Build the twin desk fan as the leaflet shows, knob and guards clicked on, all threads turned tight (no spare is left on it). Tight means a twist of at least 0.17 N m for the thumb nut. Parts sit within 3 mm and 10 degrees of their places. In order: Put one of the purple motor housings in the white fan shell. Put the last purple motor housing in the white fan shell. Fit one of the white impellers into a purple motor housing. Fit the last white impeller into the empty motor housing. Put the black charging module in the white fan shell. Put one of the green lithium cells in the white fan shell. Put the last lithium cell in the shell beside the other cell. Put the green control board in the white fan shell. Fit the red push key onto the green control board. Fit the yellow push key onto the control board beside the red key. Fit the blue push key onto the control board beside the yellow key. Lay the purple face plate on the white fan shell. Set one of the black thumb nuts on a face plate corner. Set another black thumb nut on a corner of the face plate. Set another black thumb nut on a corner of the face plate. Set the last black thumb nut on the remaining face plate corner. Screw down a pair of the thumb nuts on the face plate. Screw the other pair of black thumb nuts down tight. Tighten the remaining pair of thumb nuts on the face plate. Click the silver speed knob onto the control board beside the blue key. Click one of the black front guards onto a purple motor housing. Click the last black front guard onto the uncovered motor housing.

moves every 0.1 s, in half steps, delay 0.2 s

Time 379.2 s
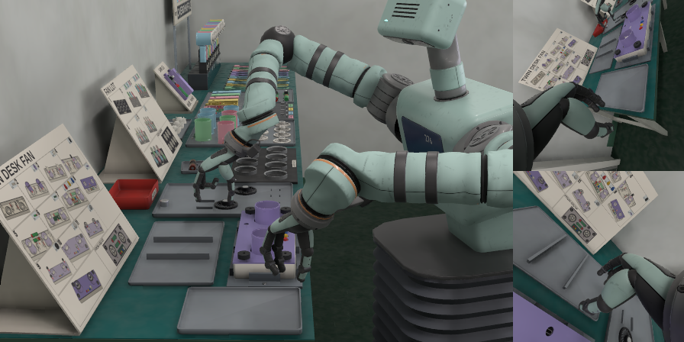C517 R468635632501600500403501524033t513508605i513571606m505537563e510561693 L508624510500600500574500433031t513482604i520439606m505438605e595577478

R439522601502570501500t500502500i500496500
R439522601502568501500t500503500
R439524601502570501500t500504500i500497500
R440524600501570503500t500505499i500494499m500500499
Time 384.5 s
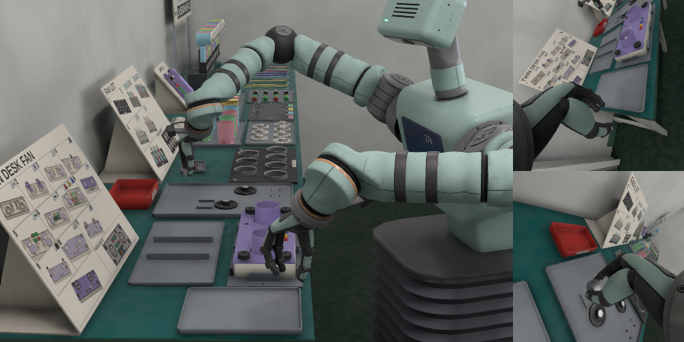C517 R456629663499600500460499592008t513525604i513554605m505538554e512559695 L508624510500600500574500433031t513482604i520439606m505438605e595577478

R595498420499462497500
R596498419499462497500
R596498419499462497500
R595498420499462497500
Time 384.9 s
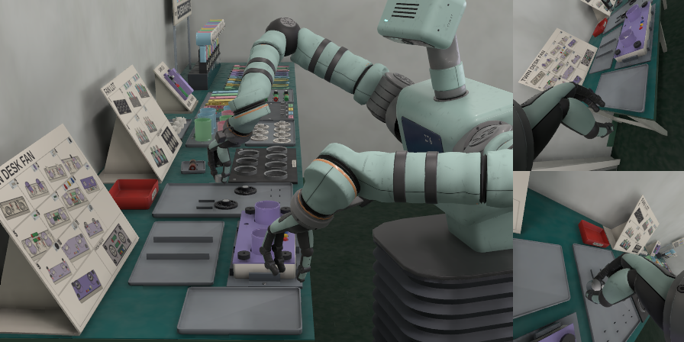C517 R476629645499600500436499577008t513525604i513554605m505538554e513554692 L508624510500600500574500433031t513482604i520439606m505438605e595577478

R595500420499462497500
R590510425498464499500t501505499i500493498
R582520432498468499500
R559528450499478497500e481526436
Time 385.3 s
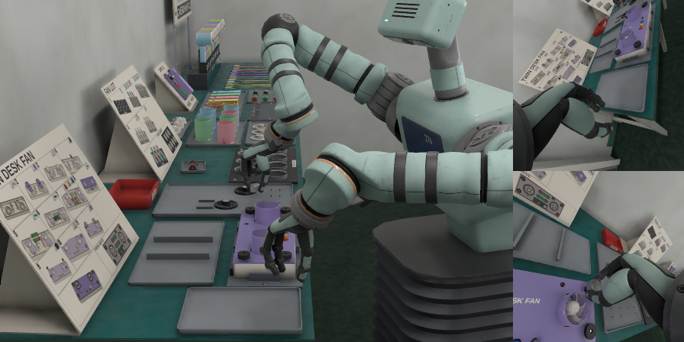C517 R497629627500600500417499555008t513525604i513554605m505538554e511551680 L508624510500600500574500433031t513482604i520439606m505438605e595577478

R536530469499486497500e483528458
R517522489
R507510499
R504504502
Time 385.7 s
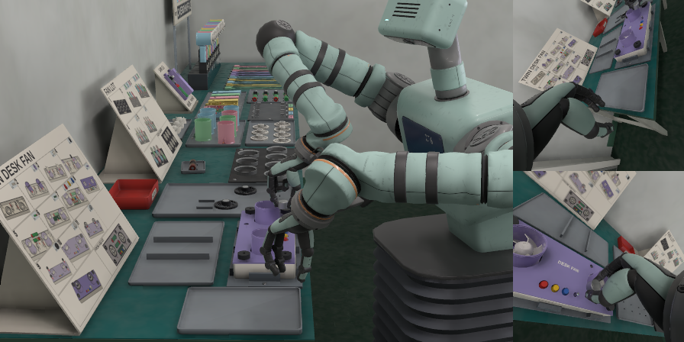C517 R510635616500600500408500539008t513525604i513553605m505538554e507555665 L508624509500600500574500433031t513482604i520439606m505438605e595577478

R504504502
R502504501
R501502503
R501500503
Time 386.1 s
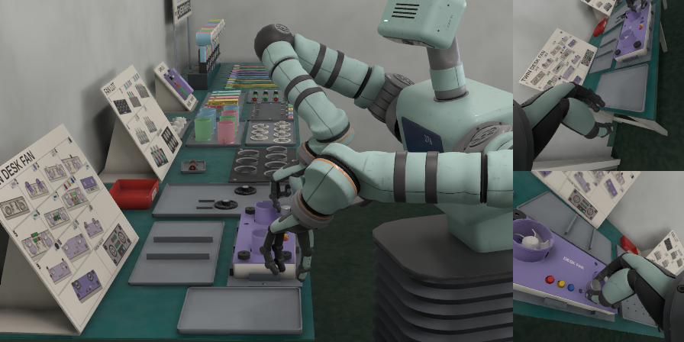C517 R510637615500600500408500539008t513525604i513553605m505538554e507556665 L508624510500600500574500433031t513482604i520439606m505438605e595577478

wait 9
R503498504
hold
hold
hold
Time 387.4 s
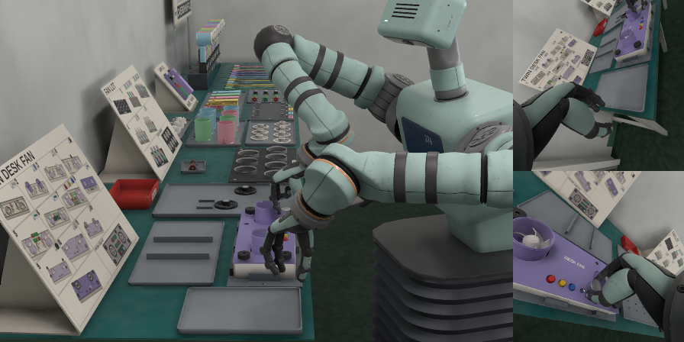C517 R510638616500600500408500539008t513525604i513553605m505538554e506556665 L508624509500600500574500433031t513482604i520439606m505438605e595577478

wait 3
R501498503501500503500
hold
R502504501501500503500
R502512501501500503500
R502516501
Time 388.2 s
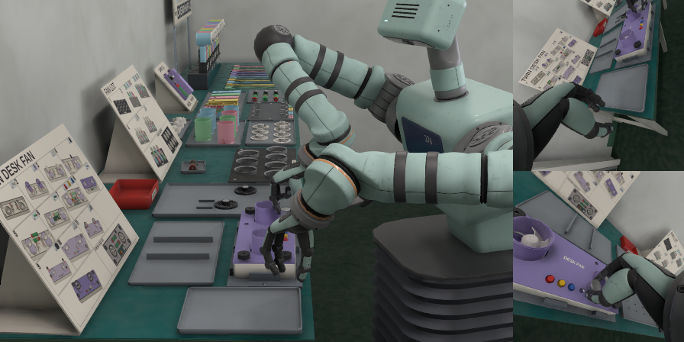C517 R510638616499600500408499539008t513525604i513553605m505538554e507556664 L508624509500600500574500433031t513482604i520439606m505438605e595577478

R501516503
R501516503
R501516503
R502512501
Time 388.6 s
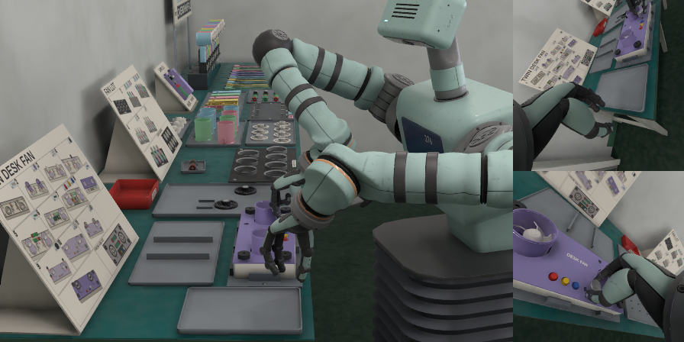C517 R510642616498600501408498539008t513525604i513553605m505538554e505559661 L508624509500600500574500433031t513482604i520439606m505438605e595577478

R502506501
hold
hold
hold
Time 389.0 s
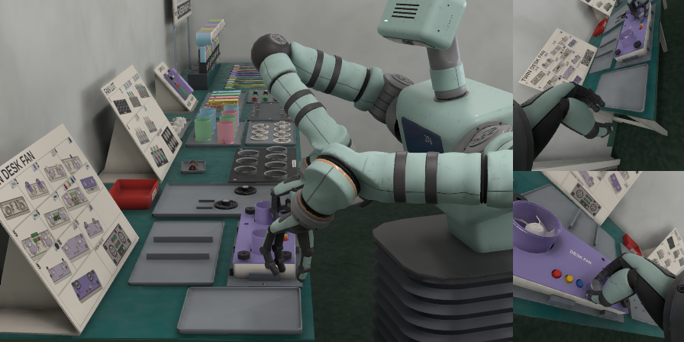C517 R510645615498600501408498539009t513525604i513553605m505538554e505561660 L508624509500600500574500433031t513482604i520439606m505438605e595577478

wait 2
Rt500503499i501497499
Rt500499500i500499500
Ri500501500
Rt500499500i500502500
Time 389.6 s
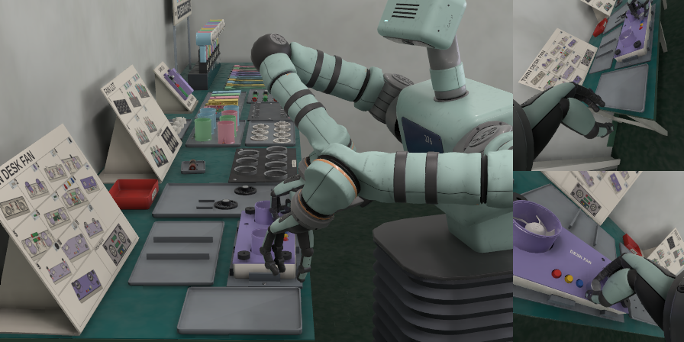C517 R510645615498600501408498539010t513524604i513554605m505538554e505561660 L508624509500600500574500433031t513482604i520439606m505438605e595577478

Rt500498500i500503500
Rt500497500i500503500
Rt500498500m500500502
Rt500498500i500502500m500499504
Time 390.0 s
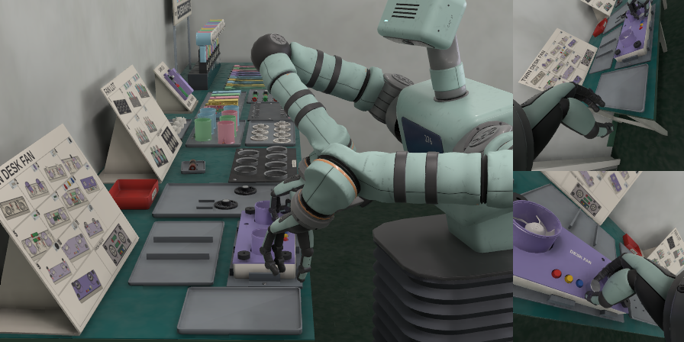C517 R510645615498600501408498539013t513522604i513557605m505538554e505561660 L508624509500600500574500433031t513482604i520439606m505438605e595577478

R501492503m500500505
R501482503
R504476502m500501503
R506478501m500500502
R515484497
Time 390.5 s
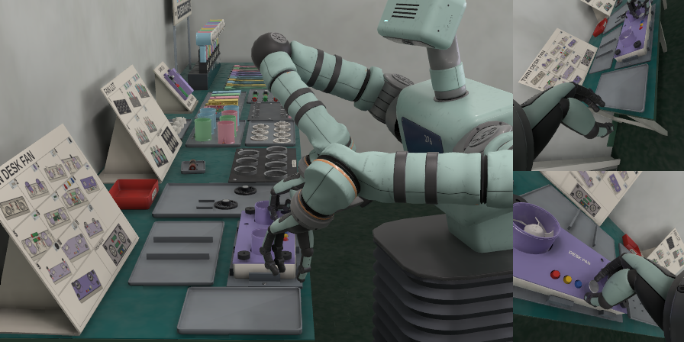C517 R510643616498600501408498539016t512520604i513559605m505537559e505560661 L508624509500600500574500433031t513482604i520439606m505438605e595577478

R524492492m500500501
R524498492m500500501
R515504497
R509510500
